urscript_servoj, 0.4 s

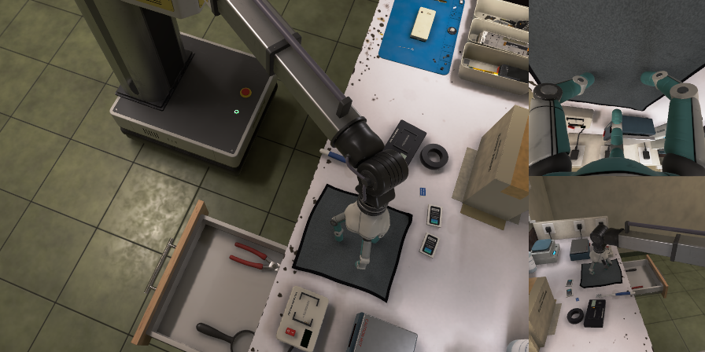R joints 35 194 194 -13 -74 -21, 754 -557 291, 10 -33 -94, 97 -18 17, 75, tips 0 -45 147, 41 23 147, -39 23 146. Torso joints 532. Camera 637 -836 1242, -14 35 -93, 93 36 0
servoj([0.6110, 0.194, 0.194, -0.2212, -1.2946, -0.3674])
rq_move(121)
set_thumb([0.000, -0.045, 0.147])
set_index([0.041, 0.023, 0.147])
set_middle([-0.039, 0.023, 0.146])
set_torso([0.532])

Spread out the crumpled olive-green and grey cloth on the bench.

servoj([0.6358, 0.177, 0.177, -0.3823, -1.1598, -0.2634])
rq_move(154)
set_thumb([0.000, -0.034, 0.147])
set_index([0.031, 0.018, 0.146])
set_middle([-0.030, 0.017, 0.146])
